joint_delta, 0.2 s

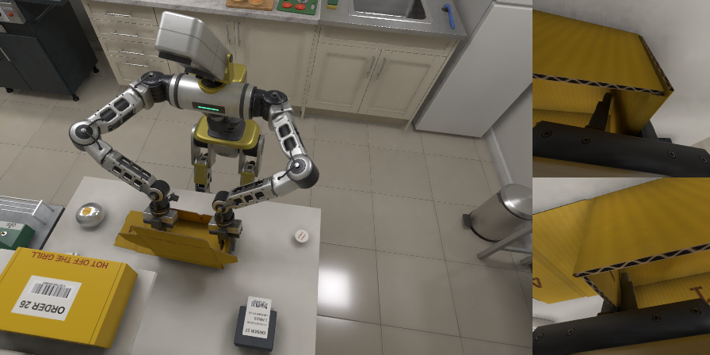R joints 90 29 -118 104 52 -60 91, 486 -107 28, 45 1 -90, -1 100 0, 2. L joints 93 31 -120 106 59 -65 87, 470 144 31, 37 11 -92, -1 99 12, 32. Torso joints 407. Base. Camera 864 328 1118, -55 -8 -83, -19 98 4

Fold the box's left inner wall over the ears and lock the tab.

R493498496490517506489498 L497539521497530554461500 B500500500
